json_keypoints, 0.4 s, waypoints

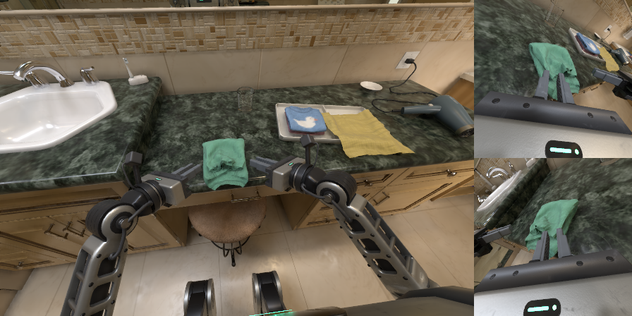R 420 -97 73, 71 61 -35, 54 -79 -28, 16. L 413 83 74, 76 -55 -35, -47 -83 28, 16. Base. Head -6 48. Camera 118 -8 432, 67 -7 -74, -10 -99 0
{"right": {"points": [334.6, -170.5, 114.9, 410.2, -83.3, 77.6, 429.5, -111.5, 67.7]}, "left": {"points": [321.2, 149.2, 115.4, 404.0, 68.1, 79.0, 421.2, 98.4, 68.8]}, "base": [0.0, 0.0, 0.000], "head": [-0.104, 0.836]}

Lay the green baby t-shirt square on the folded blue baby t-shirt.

{"right": {"points": [339.2, -167.6, 120.5, 415.3, -81.0, 82.7, 429.3, -108.4, 64.8]}, "left": {"points": [327.3, 147.0, 120.9, 410.8, 67.8, 83.0, 421.6, 94.4, 65.9]}, "base": [0.0, -0.1, 0.000]}
